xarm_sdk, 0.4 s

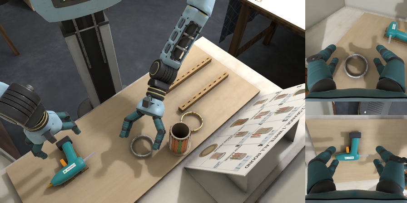R 487 -230 154, -14 5 -99, -25 97 8, 91, tips 19 -54 131, 19 53 131, -19 53 131, -19 -54 131. L 562 -11 84, 57 -65 -50, -75 -66 0, 92, tips 19 54 131, 19 -54 131, -19 -54 131, -19 54 131. Base. Camera 893 -107 777, -52 23 -82, 43 90 -3
right.set_servo_cartesian([486.8, -229.8, 153.7, 175.2, -6.8, -165.1])
right.set_gripper_position(694)
right.move_thumb(18.8, -54.1, 130.9)
right.move_index(18.6, 53.3, 131.4)
right.move_middle(-18.6, 53.4, 131.3)
right.move_ring(-18.6, -53.9, 131.0)
left.set_servo_cartesian([562.0, -11.3, 83.8, 179.9, -59.9, -48.4])
left.set_gripper_position(699)
left.move_thumb(18.6, 54.1, 130.9)
left.move_index(18.6, -53.9, 130.9)
left.move_middle(-18.6, -53.9, 131.3)
left.move_ring(-18.6, 53.9, 131.4)
base.move(0.0, 0.0, 0.0)

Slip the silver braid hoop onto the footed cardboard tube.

right.set_servo_cartesian([487.3, -229.7, 153.0, 175.1, -6.8, -165.1])
right.set_gripper_position(692)
right.move_thumb(18.7, -53.9, 130.7)
right.move_index(18.6, 53.6, 131.4)
right.move_middle(-18.6, 53.8, 131.2)
right.move_ring(-18.6, -54.3, 130.9)
left.set_servo_cartesian([561.6, -10.1, 49.6, 179.9, -59.9, -48.4])
left.move_thumb(18.6, 54.2, 130.9)
left.move_index(18.6, -54.1, 130.9)
left.move_middle(-18.6, -54.2, 131.3)
left.move_ring(-18.6, 54.1, 131.4)
base.move(-0.1, 0.1, 0.0)
